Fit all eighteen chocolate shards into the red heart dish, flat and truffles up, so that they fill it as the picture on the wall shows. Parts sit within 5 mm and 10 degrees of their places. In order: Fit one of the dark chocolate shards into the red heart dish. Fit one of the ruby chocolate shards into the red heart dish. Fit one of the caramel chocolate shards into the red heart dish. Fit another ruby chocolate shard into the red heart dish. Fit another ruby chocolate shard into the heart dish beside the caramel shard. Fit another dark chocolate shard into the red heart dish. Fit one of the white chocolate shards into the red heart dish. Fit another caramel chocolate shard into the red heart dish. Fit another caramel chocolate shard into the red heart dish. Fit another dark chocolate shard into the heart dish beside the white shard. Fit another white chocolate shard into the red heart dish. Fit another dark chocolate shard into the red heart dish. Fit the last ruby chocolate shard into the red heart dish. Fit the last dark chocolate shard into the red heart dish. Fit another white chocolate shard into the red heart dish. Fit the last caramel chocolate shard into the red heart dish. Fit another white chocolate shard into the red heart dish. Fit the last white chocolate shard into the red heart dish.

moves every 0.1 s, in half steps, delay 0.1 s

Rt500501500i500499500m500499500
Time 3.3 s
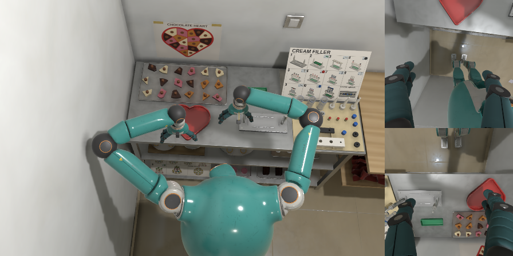C564 R548895458500600499400500501126t500425646i512574647m488574647e618839430 L482879427500600501600500500126t500575645i512426647m488426647e417816391

R504500499t500509500i500491500m500491500
R508500498500502500500t500512500i500488500m500488500
R525500494500510500500t500511499i500489499m500489499
R549500489500516500500t500508499i500490499m500490499
R577500484500524500500t500506500i500489500m500489500
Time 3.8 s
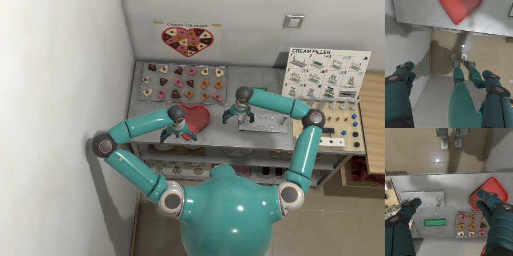C564 R552895457500600500400500505105t500438646i512560647m488560647e620839429 L482880427500600501600500500126t500575645i512426647m488426647e417816391

R600502479500530500500t500506500i500488500m500488500
R612504475500534500500t500506500i500488500m500488500e594494441
R615508474500538500500t500507500i500488500m500488500e591494431
R617510471499538498500t500508500i500488500m500488500e587498424
R617510471497536499500t500509500i500488500m500488500e581500418
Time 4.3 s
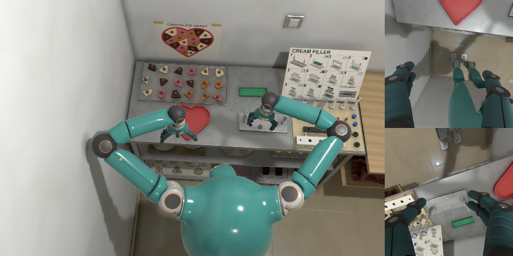C564 R580896451500600501407499536078t500448646i512543647m488543647e643838415 L482879427501600501600499500126t500575645i512426647m488426647e417816391

R615510474498536501500t500509500i500488500m500488500
R614510474500536500500t500509500i500488500m500488500
R600510477499532498500t500509500i500488500m500488500
R580508481499526498500t500512500i500495500m500495500
R555508489499518498500t500512500i500495500m500495500
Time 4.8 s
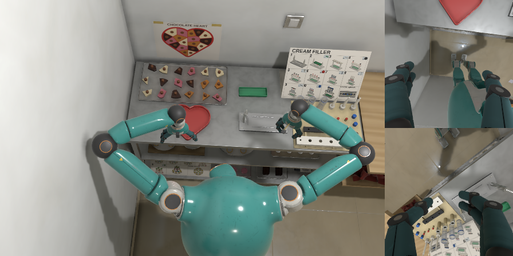C564 R611899444500600500424500565043t500464646i512524647m488524647e663838389 L482879427500600501600500500126t500575645i512426647m488426647e417816391

R530506495499510498500t500512500
R512502498t500501500i500498500m500498500
Rt500509497i500491498m500491498
R500500500500500500500t500505500i500499500m500499500
Rt500509498i500495499m500495499
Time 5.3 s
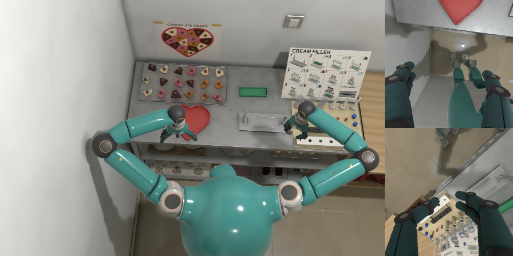C564 R615900443500600500427500568026t500475644i512518646m488518646e665839386 L482880427500600501600500500126t500575645i512426647m488426647e417816391

Rt500498501i500503501m500503501
Rt500499501 B501498505
Rt500499501 B503494518
B506490535
B509485551
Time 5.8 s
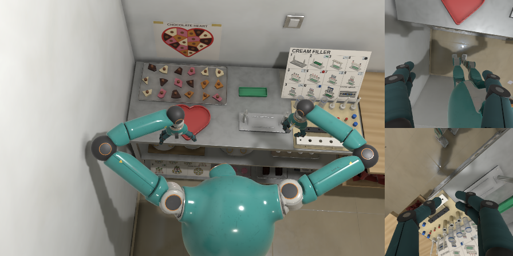C564 R613900447500600500425500566026t500478645i512520647m488520647e665839390 L481879426501600501600499504126t500575645i512426647m488426647e417816389

B510482561
B511480565
B511481563
B510483557
B508487545
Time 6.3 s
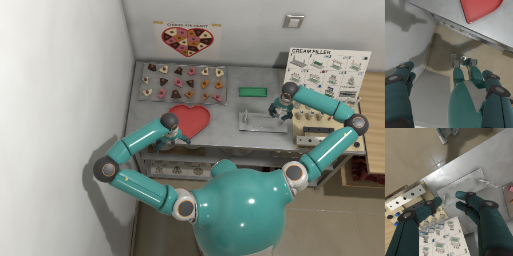C564 R598900470500600500411500545025t500478645i512521647m488521647e661839430 L474879418500600501596500528126t500575645i512426647m488426647e422816364

B505491530
B502497513
B502500506
B503501511
B506501522
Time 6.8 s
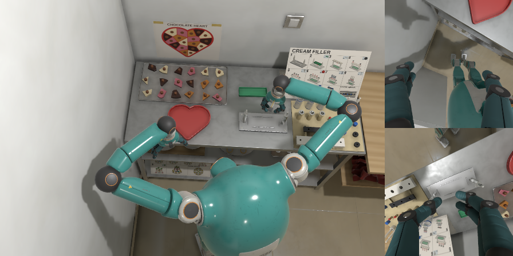C564 R591900476500600500408500539025t500478645i512521647m488521647e657839440 L472879415500600501594500535126t500575645i512426647m488426647e423815358

B509501533
B512501542
B515501550
B517501557
B518501563
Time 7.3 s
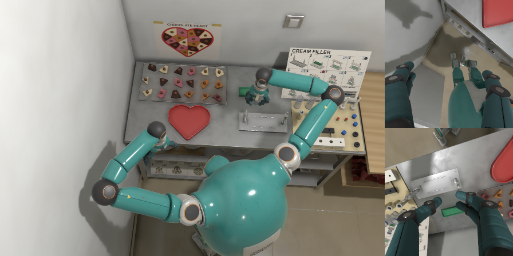C564 R568900488500600500403500523025t500478645i512521647m488521647e639839463 L460879408500600501587500550126t500575645i512426647m488426647e422816344

B519502568
B521503573
B522503577
R498500501 B522503579
B523503580
